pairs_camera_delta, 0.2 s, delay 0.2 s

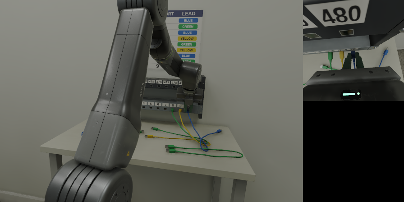R 179 42 907, 8 71 70, 98 7 -18, 12. Base. Camera 1144, 3 -98 -22

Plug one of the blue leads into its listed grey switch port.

position x=+3 y=-4 z=+11 rotation rx=+0.9 ry=+0.1 rz=-0.3 grip=-12
